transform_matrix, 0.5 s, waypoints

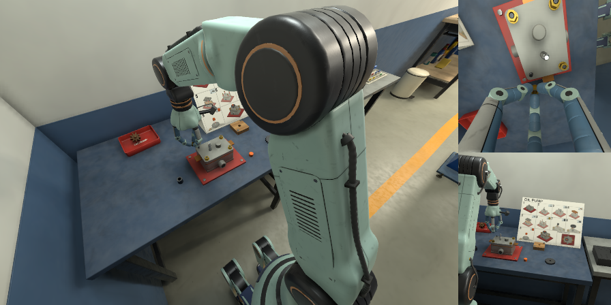R 473 47 121, -3 -2 -100, -70 71 1, 9, tips 0 -12 146, 11 6 146, -10 6 146. Camera 46 167 554, 55 -36 -76, -55 -84 0
matrix: -0.711 -0.703 -0.033 0.473 -0.702 0.712 -0.020 0.047 0.037 0.009 -0.999 0.121; gripper: 0.009; thumb: 0.000 -0.012 0.146; index: 0.011 0.006 0.146; middle: -0.010 0.006 0.146

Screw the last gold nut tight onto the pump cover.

matrix: -0.482 -0.875 -0.042 0.474 -0.874 0.484 -0.038 0.028 0.054 0.019 -0.998 0.114; gripper: 0.000; thumb: 0.000 -0.006 0.143; index: 0.003 0.002 0.141; middle: -0.002 0.002 0.141
